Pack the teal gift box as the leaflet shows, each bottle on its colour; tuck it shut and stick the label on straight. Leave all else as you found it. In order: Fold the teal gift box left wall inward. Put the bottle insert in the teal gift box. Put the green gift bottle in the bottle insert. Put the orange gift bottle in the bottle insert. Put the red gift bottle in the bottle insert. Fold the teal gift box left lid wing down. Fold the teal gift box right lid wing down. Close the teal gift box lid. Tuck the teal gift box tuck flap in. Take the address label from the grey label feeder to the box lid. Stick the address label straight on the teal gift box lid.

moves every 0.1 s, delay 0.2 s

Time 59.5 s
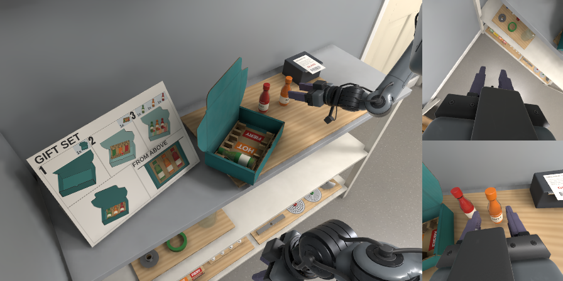C548 R579683480436537567573501569058e663603460 L527663309467593518548500588032e623586275

hold
hold
hold
R492514508
R485527516
R482521519
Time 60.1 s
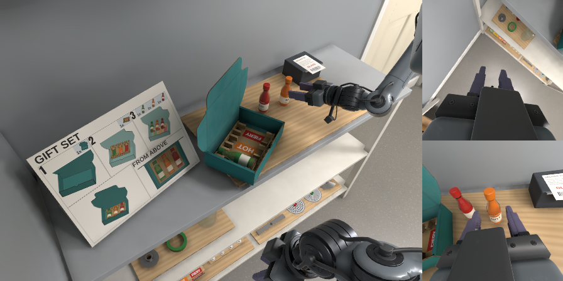C548 R579684480436538567573501569058e662604459 L527663309467593518548500588032e623586275

R484511517
R491504511500500499500
R497501503
hold
R500500500500500500477
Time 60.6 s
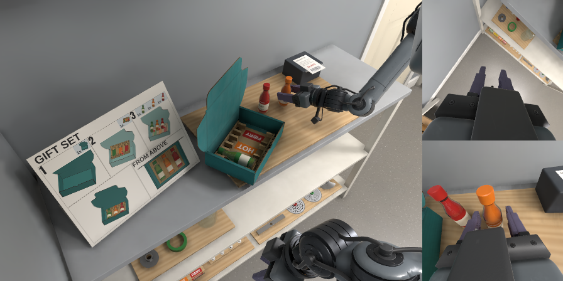C548 R571692488436537567573500569058e655607458 L527663309467593518548500588032e623586275

hold
hold
hold
hold
hold
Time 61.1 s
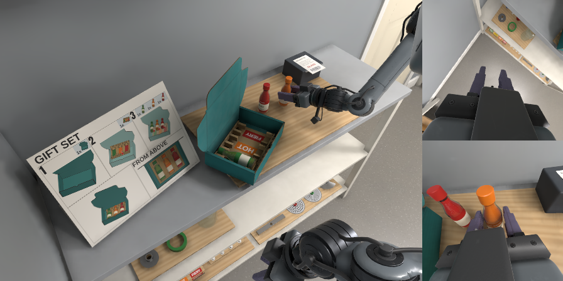C548 R571692488436537567573500569038e655607458 L527663309467593518548500588032e623586275

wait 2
R497479496498499497490
R494457492496498494490
R492450488493497492490e518471536
R488455481491496489500
R482461473490495487500
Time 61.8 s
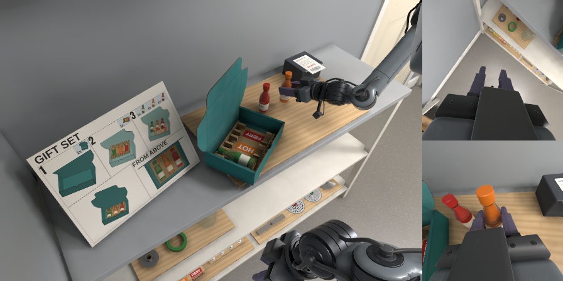C548 R570680486438545564571499570037e662598469 L527663309468593518548500588032e623586275

R477470466490494487500
R473483460490494487500
R471493456490495487500e477516492
R470499454490496488500e472521487
R470501454490496488500e470523482
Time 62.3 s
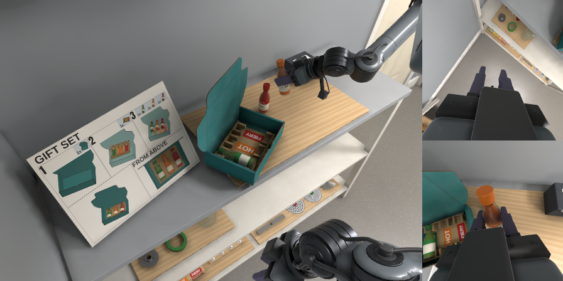C548 R558665468447570547564496577037e658597473 L527663309467593518548500588032e623586275

R471502454490495487500e470523477
R471503454490495487500
R472509455490495488500
R473516456489495487500
R478527461490495487500
